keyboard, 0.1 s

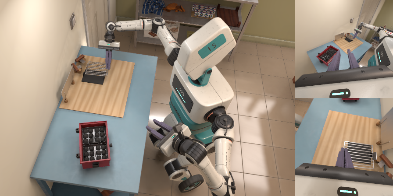R -144 1339 1233, -4 83 -56, -100 1 9, 3. L 103 990 599, -52 49 70, 69 -23 68, 30. Base. Camera 1434, 7 80 60, 100 -8 0

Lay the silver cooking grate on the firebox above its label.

R> d2 r5 s23 q1 x3
